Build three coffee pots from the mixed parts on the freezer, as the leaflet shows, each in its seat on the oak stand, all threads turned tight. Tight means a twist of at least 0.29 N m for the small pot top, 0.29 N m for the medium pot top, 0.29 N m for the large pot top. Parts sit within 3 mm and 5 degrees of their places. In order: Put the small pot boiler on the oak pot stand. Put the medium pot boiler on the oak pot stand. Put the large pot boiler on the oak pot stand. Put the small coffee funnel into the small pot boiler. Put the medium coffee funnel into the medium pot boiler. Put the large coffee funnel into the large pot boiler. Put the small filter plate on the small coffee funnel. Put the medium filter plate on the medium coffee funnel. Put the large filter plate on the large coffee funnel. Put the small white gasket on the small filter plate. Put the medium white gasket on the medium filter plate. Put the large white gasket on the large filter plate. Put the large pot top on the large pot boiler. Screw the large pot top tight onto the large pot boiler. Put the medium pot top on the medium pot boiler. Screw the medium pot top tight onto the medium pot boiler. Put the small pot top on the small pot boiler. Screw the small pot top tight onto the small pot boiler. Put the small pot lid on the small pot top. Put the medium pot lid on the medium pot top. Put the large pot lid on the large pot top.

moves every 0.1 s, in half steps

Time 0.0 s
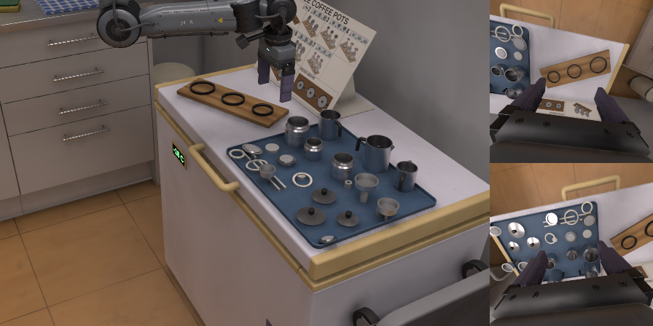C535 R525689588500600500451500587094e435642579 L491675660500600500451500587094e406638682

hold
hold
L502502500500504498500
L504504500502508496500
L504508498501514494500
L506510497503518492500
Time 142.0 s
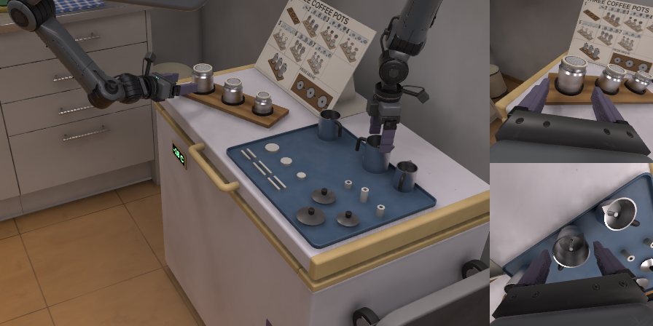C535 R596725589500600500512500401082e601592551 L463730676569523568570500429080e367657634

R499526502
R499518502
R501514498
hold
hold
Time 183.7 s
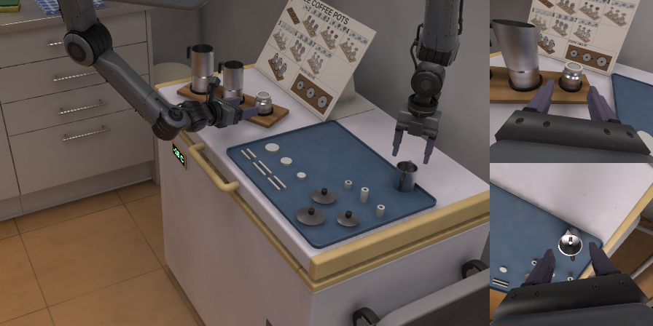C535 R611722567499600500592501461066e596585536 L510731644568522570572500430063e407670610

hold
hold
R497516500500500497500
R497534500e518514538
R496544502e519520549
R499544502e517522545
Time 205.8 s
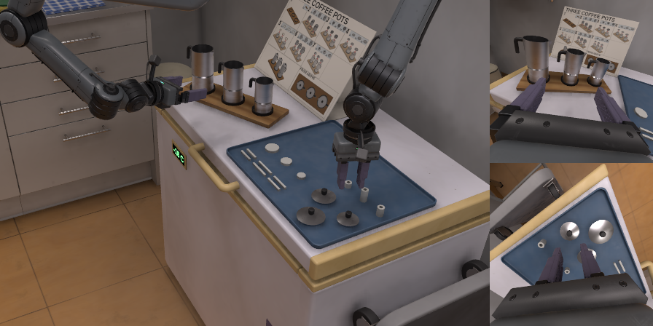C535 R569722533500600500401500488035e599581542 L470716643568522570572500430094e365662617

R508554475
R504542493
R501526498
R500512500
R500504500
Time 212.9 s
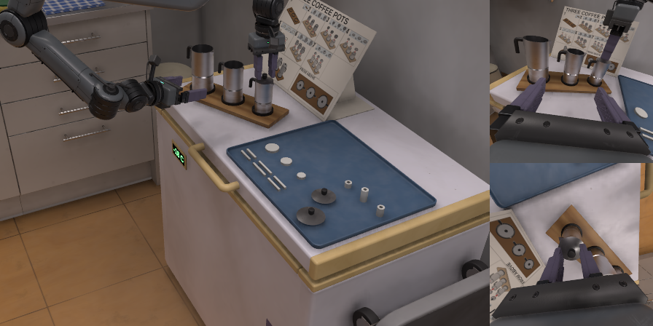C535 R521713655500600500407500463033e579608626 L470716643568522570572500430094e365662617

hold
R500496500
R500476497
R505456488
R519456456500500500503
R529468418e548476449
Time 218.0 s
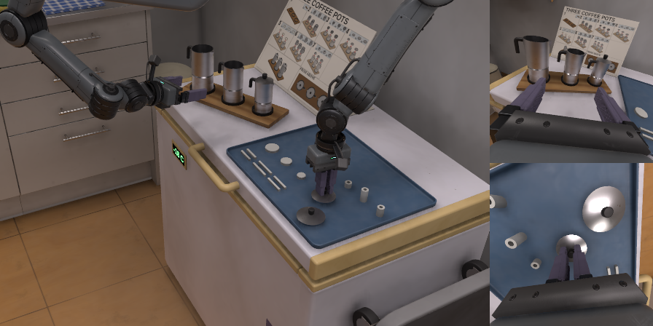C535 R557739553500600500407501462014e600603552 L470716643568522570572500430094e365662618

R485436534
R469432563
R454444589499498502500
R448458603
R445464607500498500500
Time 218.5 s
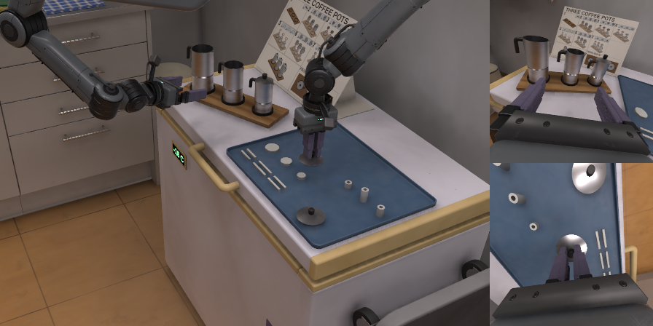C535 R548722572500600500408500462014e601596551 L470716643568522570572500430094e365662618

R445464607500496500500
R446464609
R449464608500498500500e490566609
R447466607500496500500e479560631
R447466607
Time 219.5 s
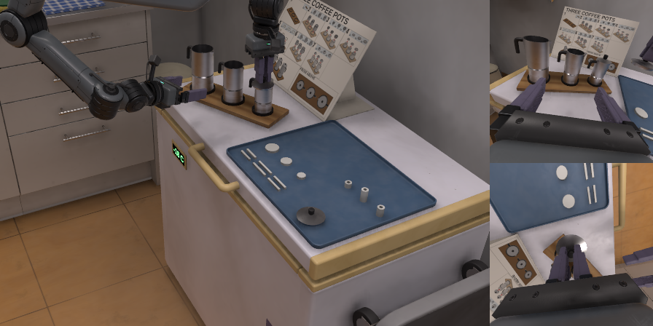C535 R518701632500600500410500456014e586608617 L470716643568522570572500431094e365662618

R446464606500498500500e434426604
R446464606500496500500e434442583
R447466607e436462564
R448474603502498501500
R452486592502498501500
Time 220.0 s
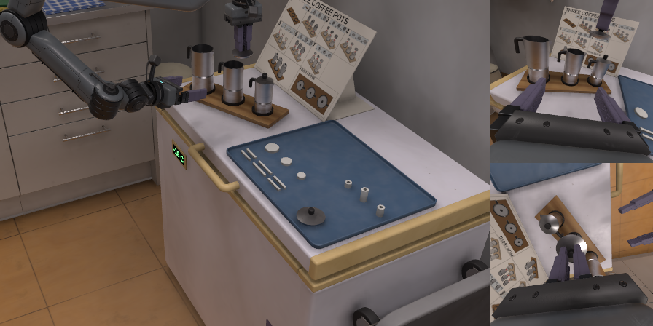C535 R503692661500600500411500454014e567595639 L470716643568522570572500431094e365662618

R468514564
R483540533
R494540511
R500526503
R503514500
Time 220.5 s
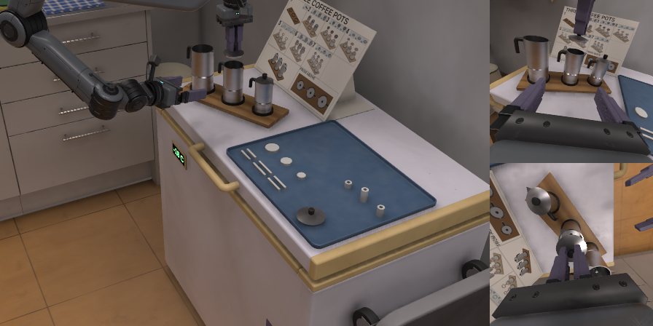C535 R498699671500600500411500454014e559600643 L470716643568523570572500430094e365662618

R501504498
hold
hold
hold
R500516500500498500500
R500530500498496499500
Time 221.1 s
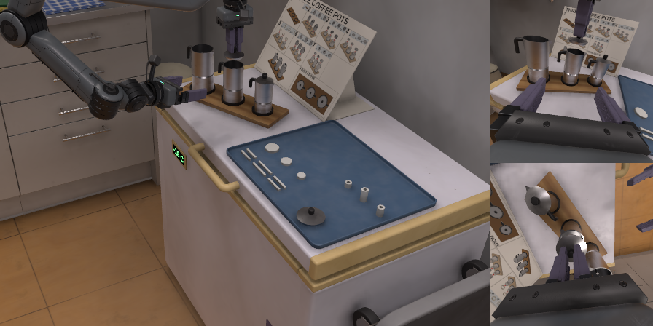C535 R499701671500600500412500453014e559601643 L470716643568522570572500430094e365662618

R498532499
R500526500
R500520500
R500514500
R500508500
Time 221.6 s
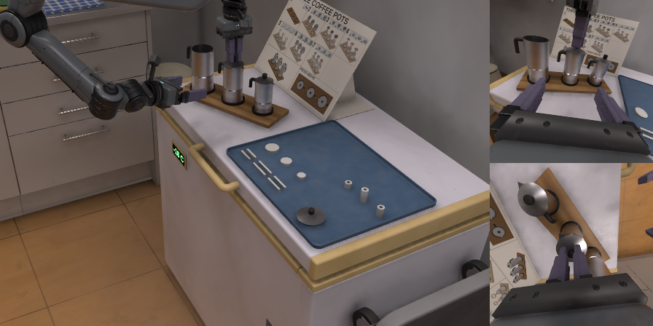C535 R498708671500600499412500452014e557605643 L470716643568522570572500430094e365662618

R500502500
hold
hold
R500500500500500500519
hold
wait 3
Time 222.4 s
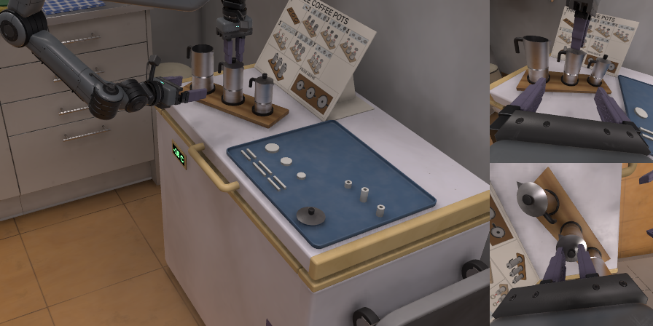C535 R498708671500600500412500452032e557605643 L470716643568522570572500430094e365662618

hold
hold
hold
R501486498e503484503
R502460494
R511450471500500500503
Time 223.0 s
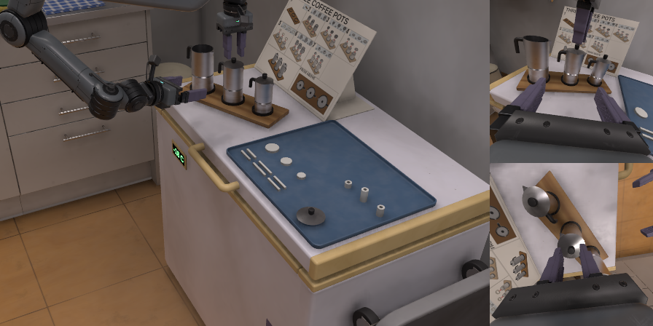C535 R499702669500600500412500452033e558602643 L470716643568522570572500430094e365662618

R525462430
R537484396
R544504381500500500500e564504452
R544518378e559514448
R543522377e556518445
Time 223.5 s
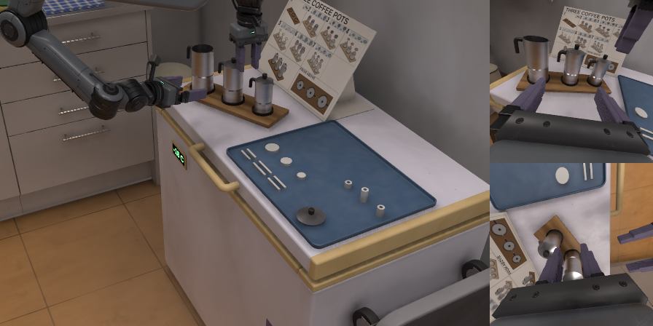C535 R509700643500600500412500452036e574601632 L470716643568522570572500430094e365662618

R544522375
R543520377
R543520377
R543520377
R544522378e562528369
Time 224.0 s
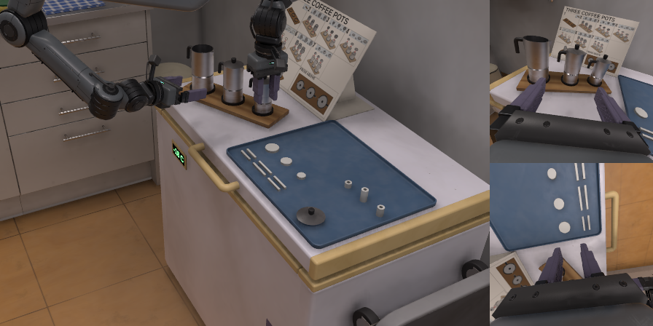C535 R522707605500600500412500452036e590608611 L470716643568523570572500430094e365662618

R543520380e562522328
R541518386
R536518397
R531516409502498501500
R533516410
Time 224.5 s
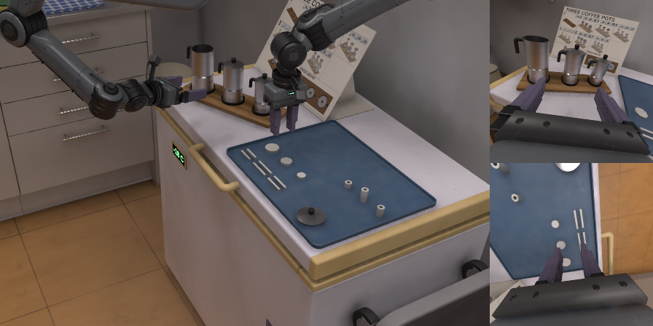C535 R532712575500600499412500452036e601604565 L470716643568523570572500430094e365662618

R536516410502500501500
R536516407
R539518400
R542520390
R542528390
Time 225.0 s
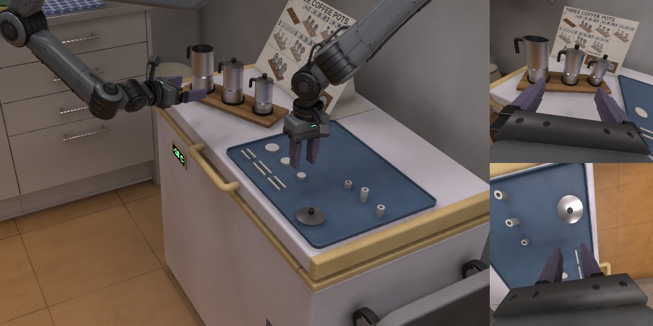C535 R543717546500600499412499452036e600593546 L470716643568523570572500430094e365662618

R536536400e499522502
R524548434e492542501
R511554465
R504556480500500500500
R497536495
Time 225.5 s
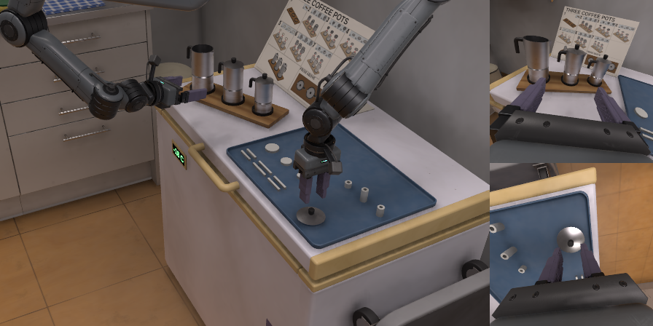C535 R547729533499600500412500452036e599603547 L470716643568522570572500430094e365662618

R500512503
R502502501
hold
hold
hold
R501518498
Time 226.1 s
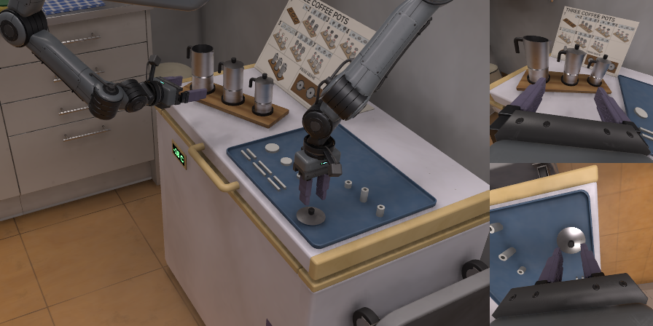C535 R548730533500600500412500452036e598604547 L470716643568522570572500430094e365662618

R501536498
R500538500498500499500
R500530500
R500522500
R501516498
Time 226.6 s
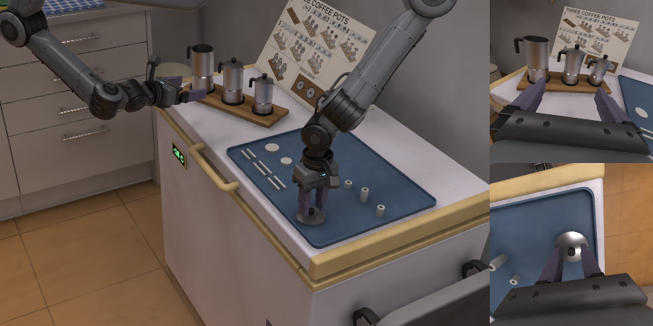C535 R548738533500600500413500452036e597611549 L470716643568523570572500430094e365662618

hold
hold
R500500500500500500471
hold
hold
hold
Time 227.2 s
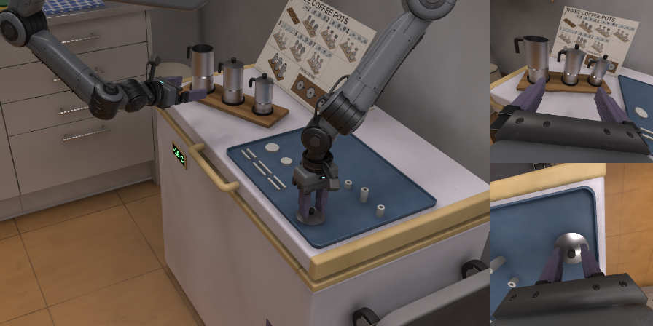C535 R548740533500600500412500452032e596612549 L470716643568522570572500430094e365662618

hold
hold
hold
hold
R500472503
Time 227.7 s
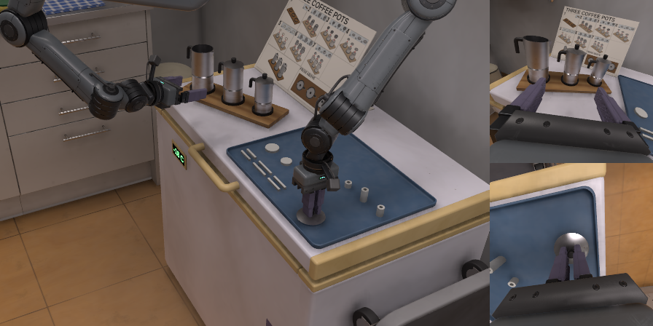C535 R548739533500600500413500452014e596612549 L470716643568522570572500430094e365662618

R495446512
R482434540
R465434573
R453446597
R448460610
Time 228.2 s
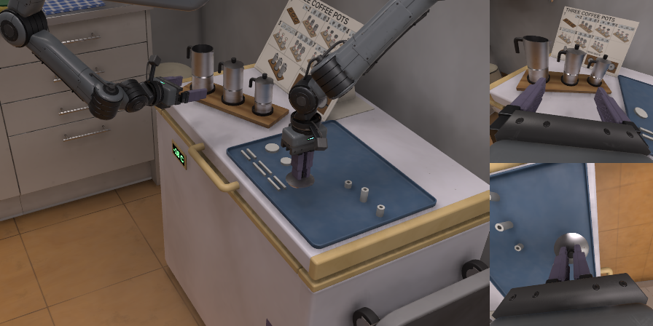C535 R540723550500600500412500452014e599601548 L470716643568522570572500430094e365662618

R445468613
R445470610
R453474594
R462478577
R467480568e495554581
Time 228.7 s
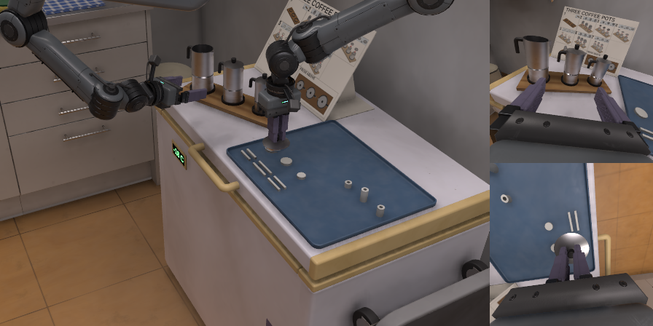C535 R527716575500600500412500452014e599610558 L470716643568522570572500431094e365662618

R467480568e488562618
R468482572e474564637
R470482571e461558634
R463478581e450538651
R454474599498500499500e437502679
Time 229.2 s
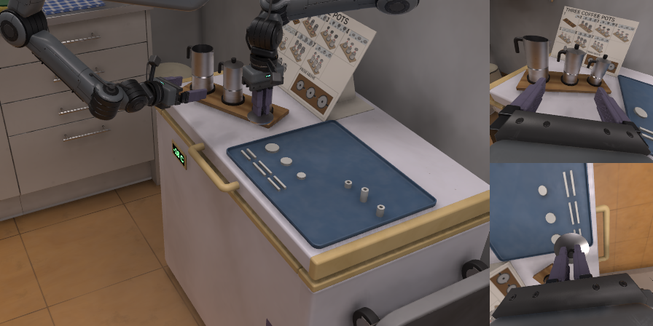C535 R516708599499600501413500452014e591624593 L470716643568522570572500431094e365662618

R448470613e429460685
R447468614e424426666
R445466613e423406639
R445466613e428418602
R444468615e435428576
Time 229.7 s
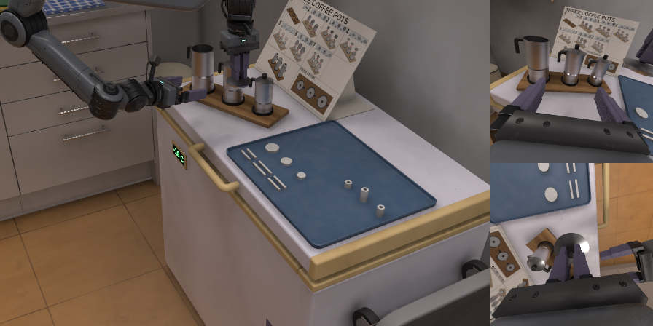C535 R501699631500600500413500452014e571605634 L470716643568522570572500431094e365662618

R444468615e434438560
R444466617e440454547
R445466616e440468538
R447466614
R447466614
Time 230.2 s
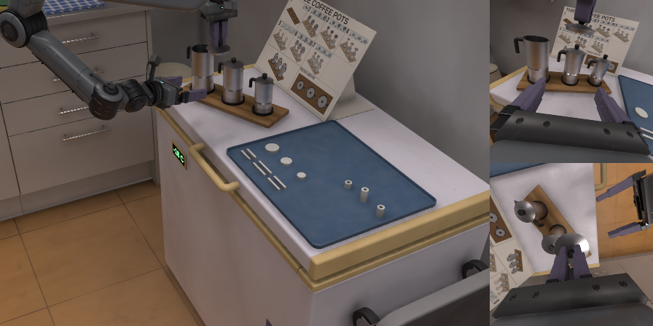C535 R487691661500600500413500452014e553593647 L470716643568522570572500431094e365662618

R446472611
R446478611e417478527
R456498591e422478521
R473530558e439498514
R490544525
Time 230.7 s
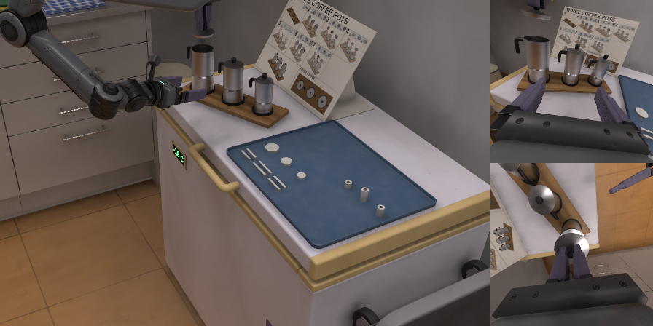C535 R475689686500600499413500451014e533589654 L470716643568522570572500431094e365662618

R498536509 L501500498
R502524501
hold
R501502498500498500500
R501500498
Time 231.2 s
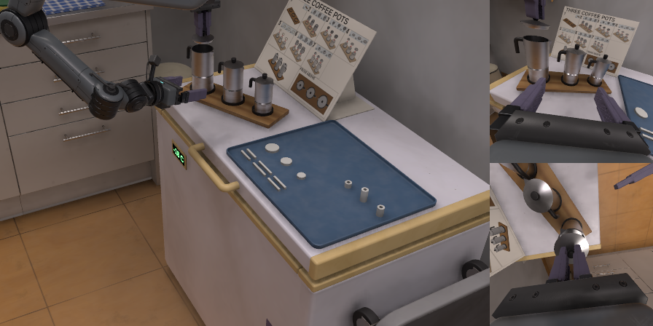C535 R475695687500600500413500451014e531592654 L470716643568522570572500430094e366661617

hold
hold
hold
R499516502500502500500
R497532500
R498534499
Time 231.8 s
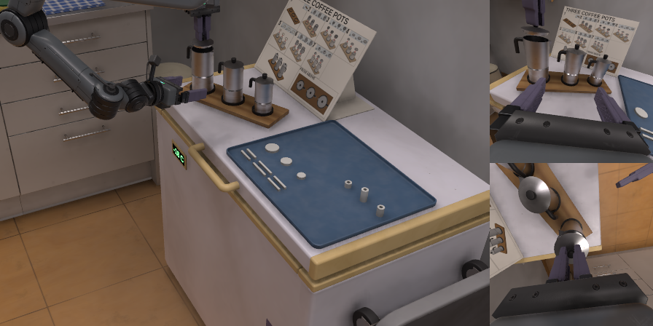C535 R474699687500600500413500451014e530595654 L470716643568523570572500430094e366661617

R500526500
R500520500
R500514500
hold
R500502500
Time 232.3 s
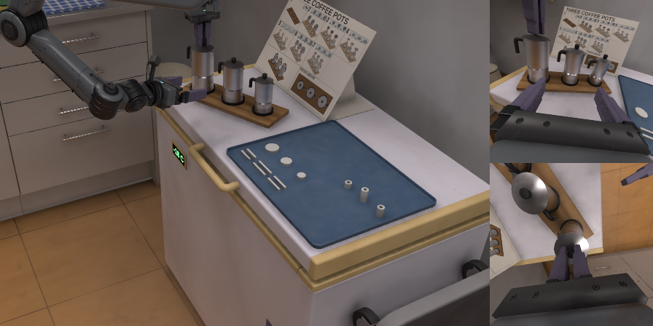C535 R474703687500600500413500451014e529598653 L470716643568523570572500430094e366661617

hold
R500500500
R500500500500500500520
hold
hold
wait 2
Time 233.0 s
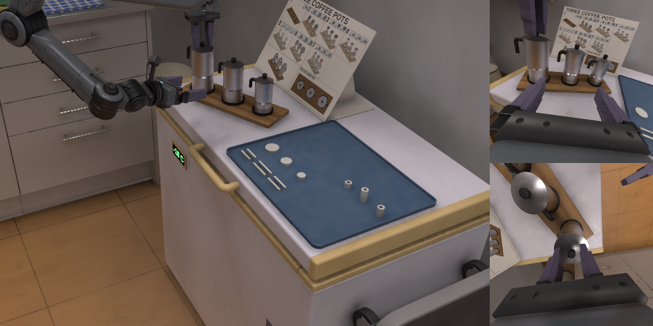C535 R474703687500600500413500451034e529598653 L470716643568522570572500430094e366661617

hold
R500496500
R500478500
R501456498
R504438493e517460504
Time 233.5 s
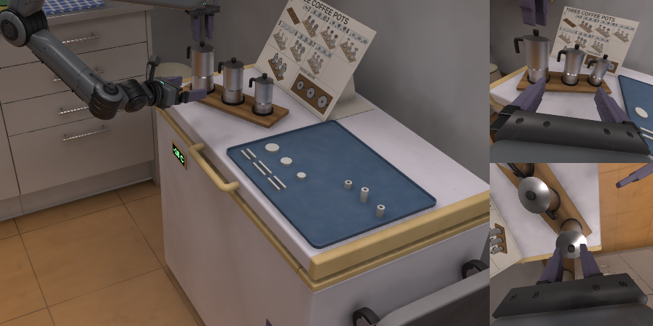C535 R474698687500600500413500451034e530595653 L470716643568522570572500430094e366661617

R508432481500500500540e528454500
R516432462500500500540e544454495
R526438441498500499540e552454491
R530446429498500499540e553444487
R532454428500500500540e548448483
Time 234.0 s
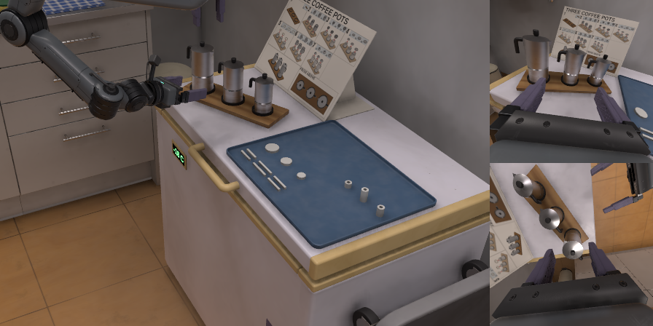C535 R480679673500600501413501451072e542581651 L470716643568522570572500430094e366661618

R526464438498500499530e541470485
R520472451497500500500e531482487
R513482469
R508490481
hold
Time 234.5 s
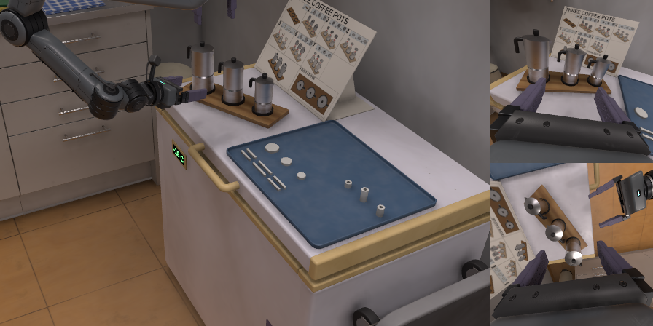C535 R485673663500600500413500452094e550576648 L470716643568522570572500430094e366661617

hold
R500500500
hold
hold
hold
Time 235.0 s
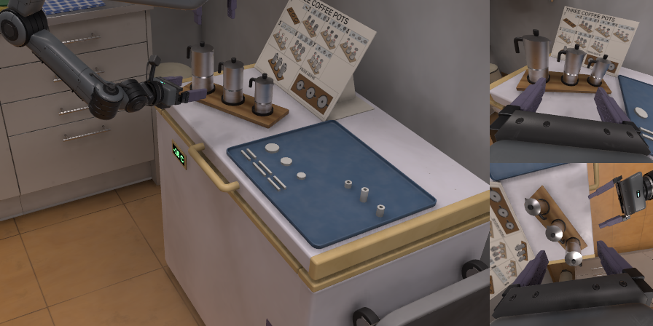C535 R485673663500600500413500452094e550576648 L470716643568522570572500430094e366661617

hold
hold
hold
hold
hold
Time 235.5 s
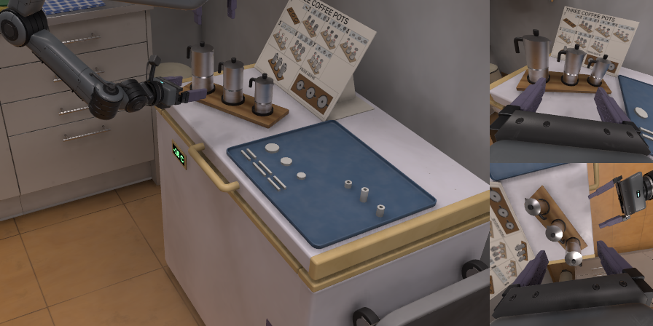C535 R485673663500600500413500452094e550576648 L470716643568522570572500430094e366661617

done
